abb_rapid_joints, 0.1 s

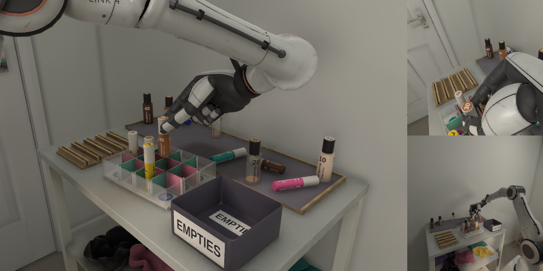R joints 19 31 80 14 116 -95, 584 43 951, -55 52 -66, 69 73 0, 6, tips 22 47 176, 22 86 178, 10 64 89, -14 61 80, -31 59 72. Torso joints 348. Base. Camera 115 -455 1200, 71 60 -38, 65 -76 1
MoveAbsJ [18.7,31.1,80.1,14.5,116.3,-95.2], vmax, fine, tool0;
g_MoveTo 6.2;
Set_thumb [21.6,47.2,176.3];
Set_index [22.2,85.5,177.9];
Set_middle [9.6,63.9,88.8];
Set_ring [-14.1,61.2,79.7];
Set_little [-31.1,59.3,72.0];
Set_torso [347.9];
Set_base [0.0,0.0,0.0];

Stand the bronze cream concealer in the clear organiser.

MoveAbsJ [18.8,31.8,80.8,14.7,115.7,-95.6], vmax, fine, tool0;
g_MoveTo 0.0;
Set_thumb [22.5,58.0,173.4];
Set_index [23.9,75.0,174.9];
Set_middle [9.5,63.9,88.7];
Set_ring [-14.5,60.8,79.8];
Set_little [-30.4,58.8,72.4];
